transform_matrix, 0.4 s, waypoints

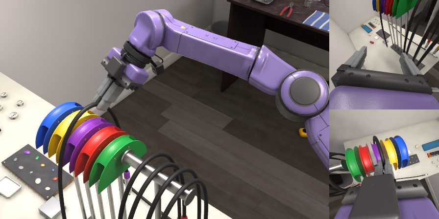R 702 -218 1300, 34 58 -74, 93 -30 20, 9. L 517 90 1198, 73 -52 -45, -68 -59 -42, 94. Camera 205 318 1916, 39 -64 -66, -85 -52 0
right matrix: 0.107 0.934 0.340 0.702 0.756 -0.298 0.582 -0.218 0.645 0.195 -0.738 1.300; gripper: 0.009
left matrix: 0.044 -0.684 0.728 0.517 -0.613 -0.594 -0.521 0.090 0.789 -0.423 -0.446 1.198; gripper: 0.094

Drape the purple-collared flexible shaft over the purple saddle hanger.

right matrix: 0.106 0.934 0.342 0.701 0.754 -0.299 0.585 -0.218 0.648 0.196 -0.736 1.301; gripper: 0.000
left matrix: 0.044 -0.684 0.728 0.516 -0.613 -0.594 -0.521 0.090 0.789 -0.424 -0.445 1.198
